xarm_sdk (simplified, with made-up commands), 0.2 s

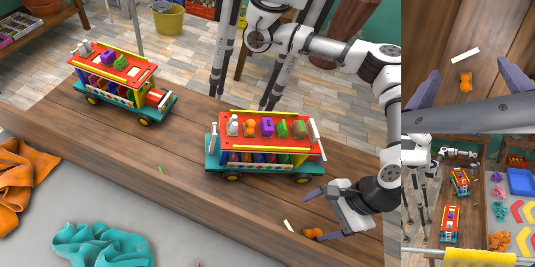R 756 266 144, 15 -29 -94, -88 -48 0, 87. Base. Camera 997 -8 721, -56 -12 -82, -30 95 6
arm.set_servo_cartesian([755.7, 266.0, 143.7, 179.8, -19.2, -61.5])
arm.set_gripper_position(671)
base.move(0.0, 0.0, 0.0)

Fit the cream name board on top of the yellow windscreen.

arm.set_servo_cartesian([758.5, 268.2, 103.0, 180.0, -23.2, -54.5])
